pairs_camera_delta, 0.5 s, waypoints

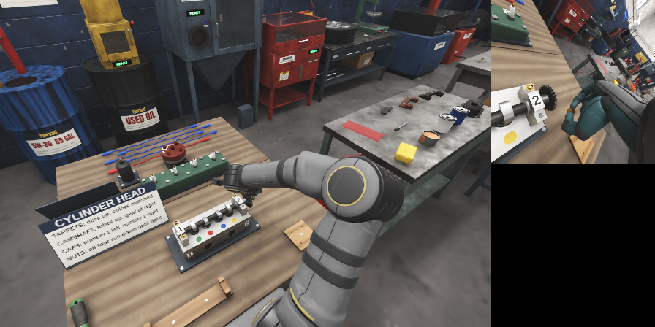R 25 116 790, 0 76 65, 55 -54 64, 3, tips 15 27 91, 16 48 92, 6 37 55. Base. Camera 753, 0 -76 -65

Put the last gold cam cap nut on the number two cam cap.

position x=-31 y=+18 z=+16 rotation rx=+0.0 ry=+7.3 rz=+6.3 grip=-3 thumb thumb_x=+1 thumb_y=+5 thumb_z=-2 index index_x=+1 index_y=-4 index_z=-2 middle middle_x=+0 middle_y=+0 middle_z=+1 | base forward=+0 left=+0 turn_left=+0.0
